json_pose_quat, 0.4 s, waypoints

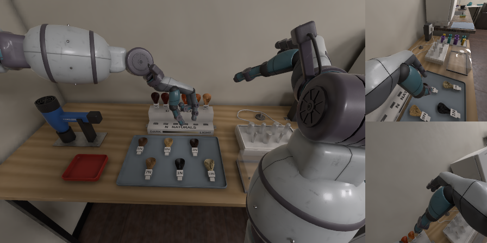R 672 25 402, 62 68 -39, 79 -52 33, 119, tips 21 -14 152, 30 130 154, 6 130 155. L 665 216 170, -25 -37 -89, -88 48 5, 18, tips 21 -31 153, 22 -86 155, 9 -54 93. Camera 226 36 541, 71 32 -63, 42 -91 0
{"right": {"position": [0.672, 0.025, 0.402], "rotation": [0.129, -0.688, -0.471, -0.536], "gripper": 0.119, "thumb": [0.021, -0.014, 0.152], "index": [0.030, 0.130, 0.154], "middle": [0.006, 0.130, 0.155]}, "left": {"position": [0.665, 0.216, 0.170], "rotation": [0.210, 0.500, -0.835, 0.096], "gripper": 0.018, "thumb": [0.021, -0.031, 0.153], "index": [0.022, -0.086, 0.155], "middle": [0.009, -0.054, 0.093]}}

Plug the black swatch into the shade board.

{"right": {"position": [0.673, 0.024, 0.402]}, "left": {"position": [0.571, 0.213, 0.098], "rotation": [0.262, 0.278, -0.922, 0.062], "index": [0.023, -0.086, 0.155], "middle": [0.008, -0.055, 0.092]}}
